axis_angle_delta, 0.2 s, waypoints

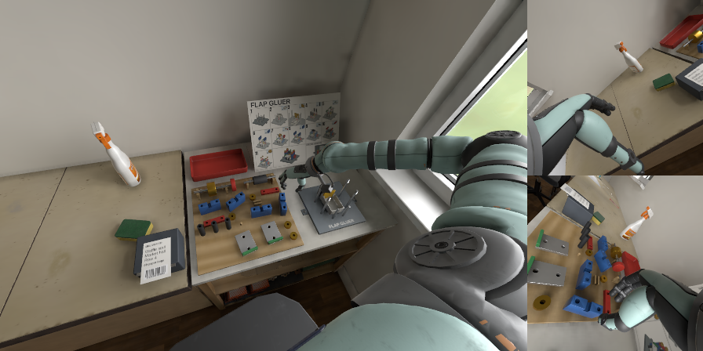R 428 -334 842, 1 -1 -100, 72 69 0, 32, tips 13 17 105, 18 62 105, 3 62 105. L 338 395 1030, -1 0 -100, -100 0 1, 81, tips 13 10 103, 18 -89 104, 3 -90 105. Base. Head -27 44. Camera 118 -38 1386, 56 -33 -76, -46 -89 5

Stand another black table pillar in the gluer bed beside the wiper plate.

right position: 0.4 5.8 -1.1; rotation: 0.00 0.03 -1.00 2.5; gripper: 3.2; thumb: 0.0 0.0 0.0; index: 0.0 0.0 0.0; middle: 0.0 0.0 0.0
left position: 0.0 0.0 0.0
base: 0.0 0.0 0.0
